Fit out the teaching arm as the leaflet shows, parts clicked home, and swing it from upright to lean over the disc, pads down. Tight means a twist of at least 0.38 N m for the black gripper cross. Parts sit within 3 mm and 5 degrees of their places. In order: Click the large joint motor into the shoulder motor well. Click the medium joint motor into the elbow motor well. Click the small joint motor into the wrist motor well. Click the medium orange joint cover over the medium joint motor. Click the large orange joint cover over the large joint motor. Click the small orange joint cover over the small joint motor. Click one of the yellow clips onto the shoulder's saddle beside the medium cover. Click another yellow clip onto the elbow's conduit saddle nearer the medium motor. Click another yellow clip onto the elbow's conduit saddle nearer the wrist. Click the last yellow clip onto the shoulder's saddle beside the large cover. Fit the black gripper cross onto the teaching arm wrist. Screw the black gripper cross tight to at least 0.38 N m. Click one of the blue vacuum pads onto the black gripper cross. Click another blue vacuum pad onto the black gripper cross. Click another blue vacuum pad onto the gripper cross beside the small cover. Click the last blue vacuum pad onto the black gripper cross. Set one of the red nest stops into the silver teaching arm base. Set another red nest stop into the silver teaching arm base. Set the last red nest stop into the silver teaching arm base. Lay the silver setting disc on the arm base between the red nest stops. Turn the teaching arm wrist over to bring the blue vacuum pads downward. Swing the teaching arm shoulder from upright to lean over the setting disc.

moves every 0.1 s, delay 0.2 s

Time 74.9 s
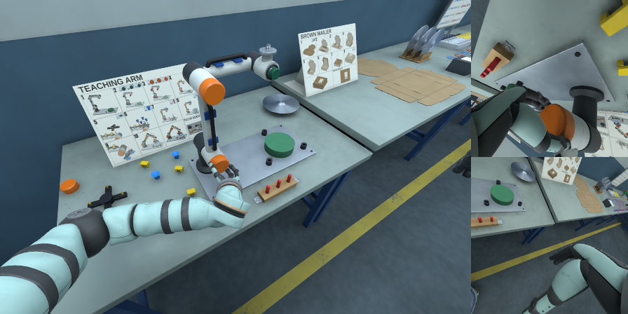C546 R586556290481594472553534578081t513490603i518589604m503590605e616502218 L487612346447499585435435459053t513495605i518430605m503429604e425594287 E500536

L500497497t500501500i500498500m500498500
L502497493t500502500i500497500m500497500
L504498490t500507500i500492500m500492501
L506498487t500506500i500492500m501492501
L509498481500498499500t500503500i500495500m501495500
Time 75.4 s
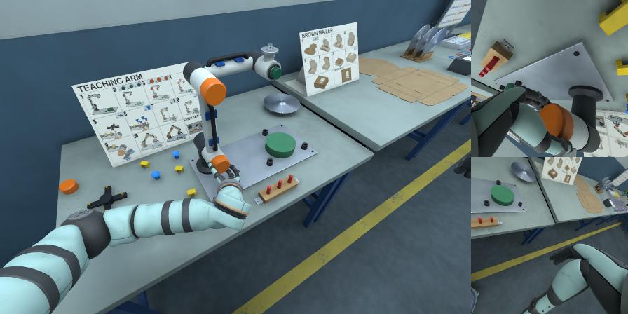C546 R587556290481594472553534578081t513490603i518589604m503590605e616502216 L488612345447499585436435459060t513498604i518426605m503425605e426594285 E500536

L511497474499497497500t500496500i499503500m501504500
L505491470500495494500t500495500m500505500e511518486
L495485470500493491500t500495500i500504500m500505500
L480480477500491489500t500491500i500505500
L466478487500490489500t499498500i500501500
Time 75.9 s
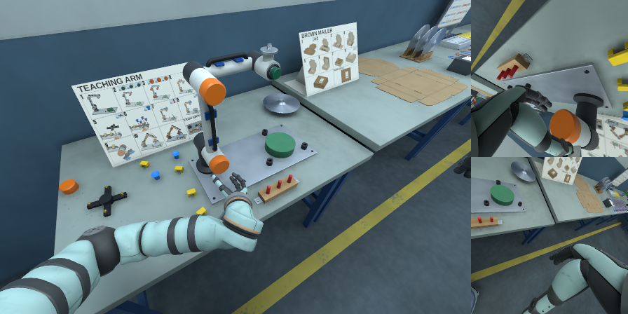C546 R587556290481594472553534578081t513490603i518589604m503590605e616502216 L491610332442503582434440456063t513499605i517423605m504423605e431602280 E500536

L459479499499489488500
L456481509500488486500e479501492
L457485515500488486500e477496496
L459489518499488486500t500501500e480496497
L460491520500488486500e482495498
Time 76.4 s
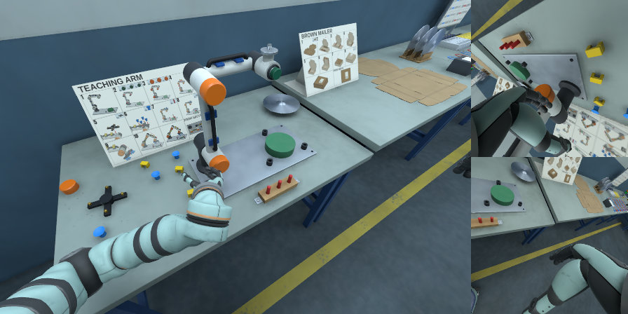C546 R587556290481594472553534578081t513490603i518589604m503590605e616502216 L472600330431520569430456443058t513496605i518425605m504425605e424608272 E500536

L462493521500488486500e483494498
L463495521499488487500e484494498
L463497521499489487500
L463498520500489486500
L463499519500488486500
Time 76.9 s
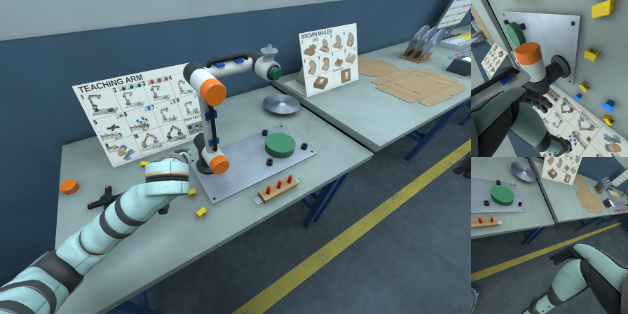C546 R587556290481594472553534578081t513490603i518589604m503590605e616502216 L450598341425541552436472429059t513496605i518425605m504425605e414605270 E500536

L464500518500489486500
L463501517500489486500
L462502514499489486500
L461502512499489486500
L461502510500489486500
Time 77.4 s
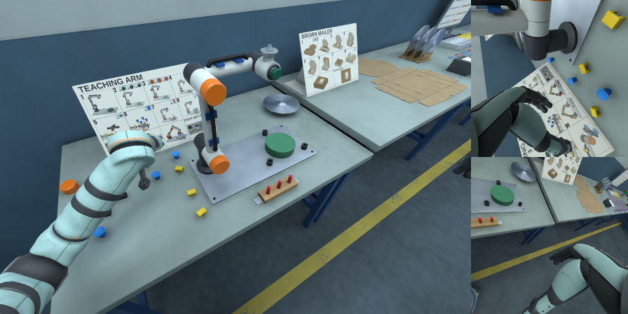C546 R587556290481594472553534578081t513490603i518589604m503590605e616502216 L429599352430562535448488416059t513496605i518425605m504425605e407602269 E500536

L460502508500488487500
L459503505499488487500e487494496
L458503503499489486500
L457503500500489486500
L457503498500489486500
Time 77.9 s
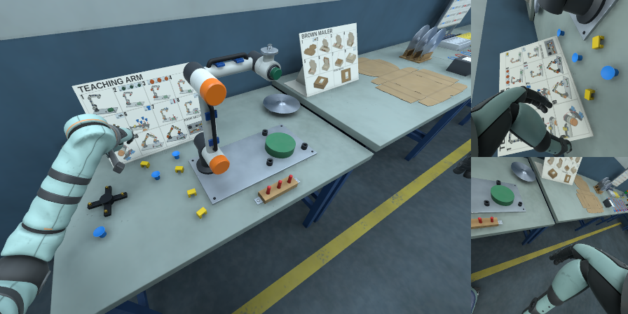C546 R587556290481594472553534578081t513490603i518589604m503590605e616502216 L407602356443580519466498406059t513496605i518425605m504425605e401600267 E500536

L457504495500489486500
L457505492499489487500
L456507490499488487500
L455509488499488486500
L455512486499489486500
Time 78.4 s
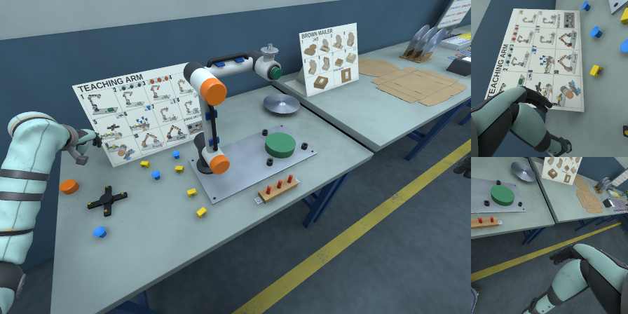C546 R587556290481594472553534578081t513490603i518589604m503590605e617502216 L384606354465593508487503401059t513496605i518425605m504425605e394597262 E500536

L456516485499489487500
L460524485500489487500
L467530486500490488500
L478531489499491491500
L489528494499493493500
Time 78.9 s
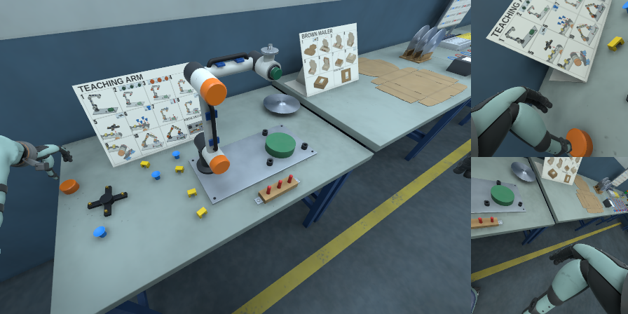C546 R587556290481594472553534578081t513490603i518589604m503590605e617502216 L361617346490600501509502400059t513496605i518425605m504425605e389595257 E500536

L497516497
L500504499
hold
L501498499
hold
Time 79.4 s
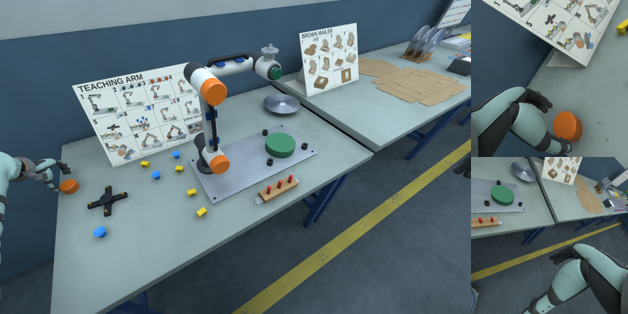C546 R587556290481594472553534578081t513490603i518589604m503590605e617502216 L356628344499600500517500402059t513496605i518425605m504425605e389597255 E500536

hold
L501498499
L502497499
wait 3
L501506500
L502514500
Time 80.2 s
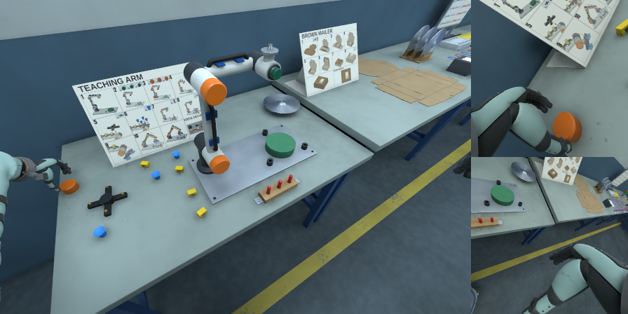C546 R587556290481594472553534578081t513490603i518589604m503590605e617502216 L357627344499600500517500402059t513496605i518425605m504425605e389597255 E500536

L501515499500500499500
L500513499t500498500i500502500m500503500
L500507499t500495500i500504500m500505500
L501502499i500504500m500505500
Lt500496500i500504500m500505500
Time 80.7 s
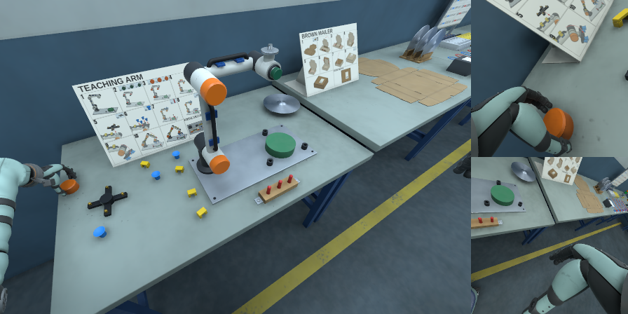C546 R587556290481594472553534578081t513490603i518589604m503590605e617502216 L357635344500600500517500401057t513496605i518426605m504426605e390598255 E500536

Lt500496500i500504500m500505500
Lt500496500i500505500m500505500
Lt500496500i500505500m500505500
Lt500501500i500505500m499500500
Li500502500m500499500
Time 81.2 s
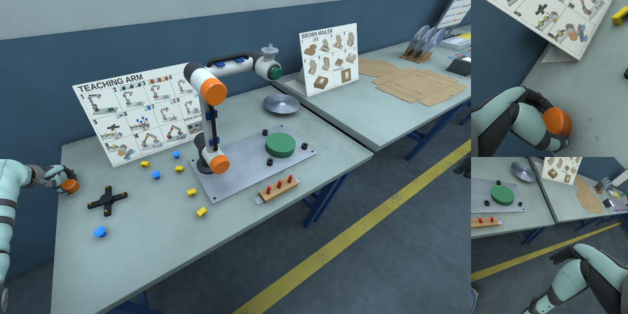C546 R587556290481594472553534578081t513490603i518589604m503590605e617502216 L357635344500600500517500401045t513490605i517433605m504433605e391599255 E500536

Lt501486498i500507499m500504499
Lt502471494i500515497m500510498
L501496499t503462488i500523493m500513496
L503485499500501502500t503465489
L508474499499503503500t503467490i499523494m501514496e500498502
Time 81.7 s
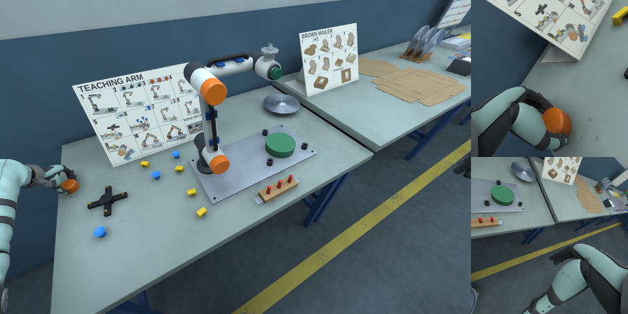C546 R587556290481594472553534578081t513490603i518589604m503590605e617502216 L357635344500600500517500402041t513488604i518435605m503434605e391599255 E500536

L522469499498507505500t502474494i498517496m501511498
L535467499497510508500t503470491i498519495m501512497
L543470498496511509500t503466489i499522494m500513496
L548473498496512508500t504463487i499524493m500514496
L550475497497513508500
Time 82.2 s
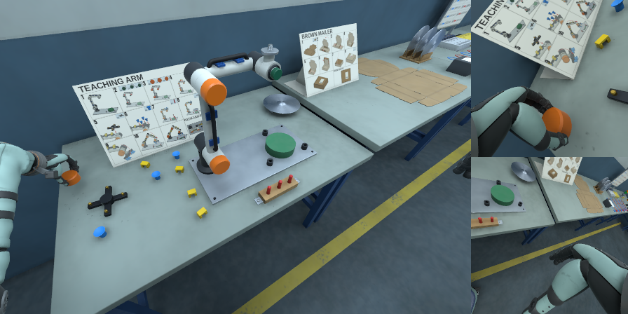C546 R587556290481594472553534578081t513490603i518589604m503590605e617502216 L369621344489599497506498400040t513488605i518436605m504435605e391599255 E500536

L550477496497513508500
L550479495498514508500
L551479494499514508500e510502511
L551480494500514507500e512502513
L551481493501514507500e511500513
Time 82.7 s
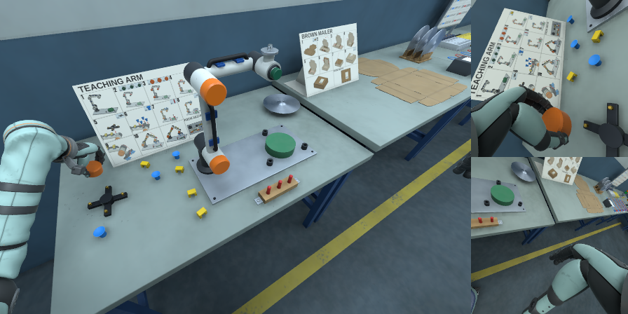C546 R587556290481594472553534578081t513490603i518589604m503590605e617502216 L395609342472596498482493402040t514487604i517436605m503435605e393600257 E500536

L551481493502514506500e511499514
L551482492502513506500e512499515
L551482492503513506500t502464487e514499516
L551482492505513505500e516499517
L551482492506513505500e519499517
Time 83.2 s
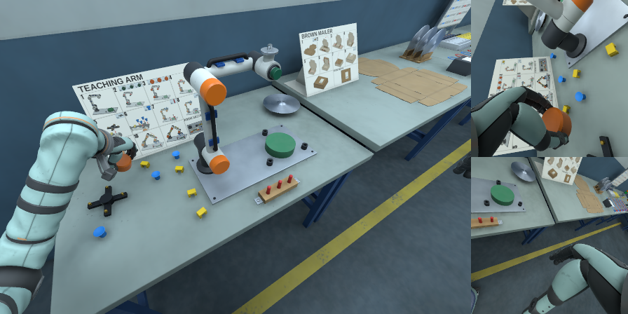C546 R587556290481594472553534578081t513490603i518589604m503590605e616502216 L423599339460591510459492409040t514487604i517436605m503435605e399600264 E500536

L550482492507512505500
L550482492508511504500
L550483492508510504500t501467490i500522494
L549482493509510504500t502464488i500524493
L549481495511509504500t501470492i499519495m501512497
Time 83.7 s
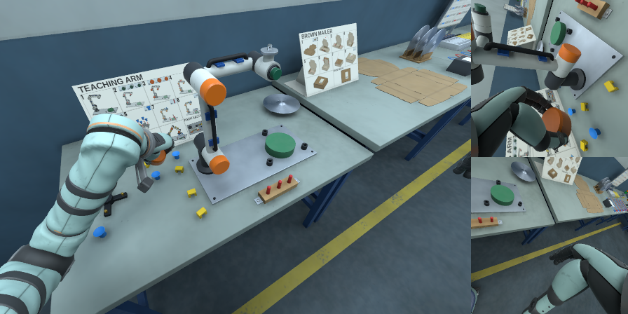C546 R587556290481594472553534578081t513490603i518589604m503590605e616502216 L451590336455584532440498420040t513488604i517436605m503435605e409599274 E500536

L548482496512508503500t501472493i499518496
L548481496512508503500t502468491i499520495m501513497
L548481497513507504500t503465489i499523494m501514496
L548481499514506504500t504463487i499523493
L548480500515505503500
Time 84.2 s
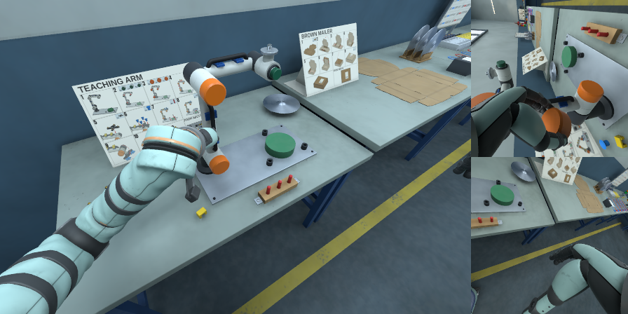C546 R587556290481594472553534578081t513490603i518589604m503590605e616502216 L479579335455570556428509431040t512488604i519436605m504435605e424596283 E500536

L547480502515504504500
L546480505516504504500
L545479508516503504500e524470516
L544479511516502504500e526467515
L543479514516501504500e528466511
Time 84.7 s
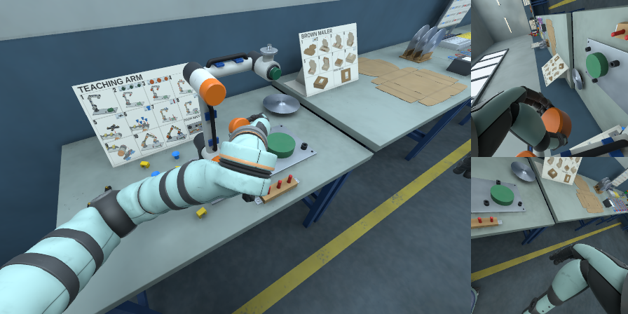C546 R587556290481594472553534578081t513490603i518589604m503590605e616502216 L506568338455547576422521441040t512488604i519436605m504435605e441586292 E500536

L541478519516501505500
L537478524516500505500
L527481531515499504500
L517483537513499504500t505463488m500515496
L503488536511500504500e506476503
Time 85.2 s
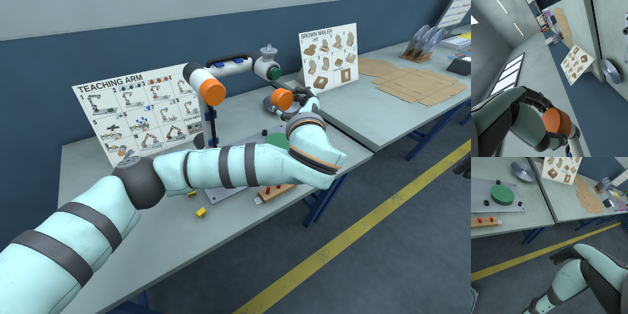C546 R587556290481594472553534578081t513490603i518589604m503590605e616502216 L529556349451517586420530448040t512488604i519436605m504435605e458568297 E500536

L492494530509500503500e497484504
L491497518505500501500
hold
L498498500t504466489i497522494m500513496
Lt504473493i497517496m500511497
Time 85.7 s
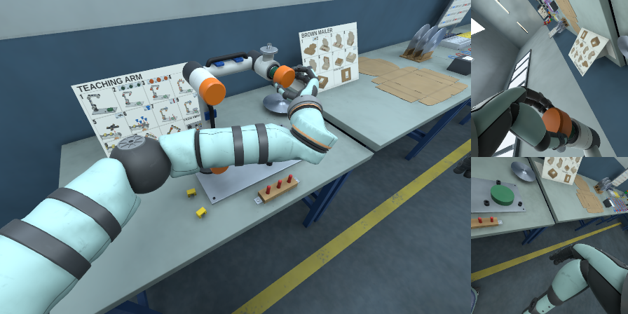C546 R586556289481594472553534578081t513490603i518589604m503590605e616502216 L531552364449500586419533452040t513488604i519436605m504435605e462557298 E500536

L498498500
L495499503501498500500
L492500507501497501500t501473493i500517496
L491500510501498501500
L492498510
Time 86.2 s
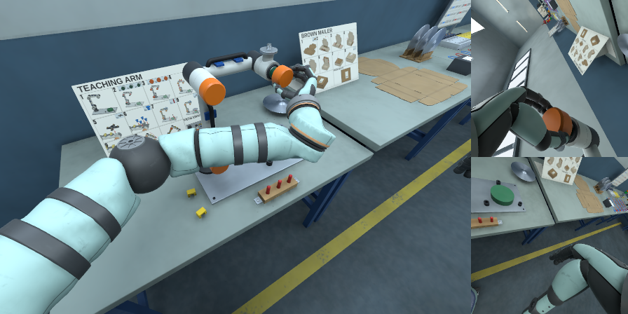C546 R587556290481594472553534578081t513490603i518589604m503590605e616502216 L529552365448500585420533451040t516488604i517436605m503436605e461557298 E500536

L492498510t499473493
L493498509
L494499508
L492499510t500468492i500518496
Lt501464490i500520495m501511498
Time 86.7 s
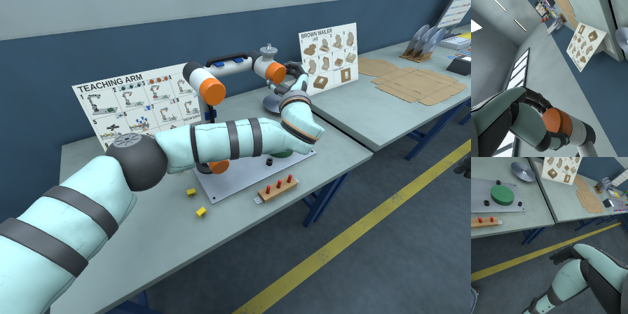C546 R587556290481594472553534578081t513490603i518589604m503590605e616502217 L526552370447499585420533451040t515489604i517437605m503436605e460556299 E500536

Lt502461488i500523494m501512497
hold
hold
L494500507t501470493i499517496m500509498
L494500505t500489499i499506499m500503500
L495499503t500501500i500499500m500499500
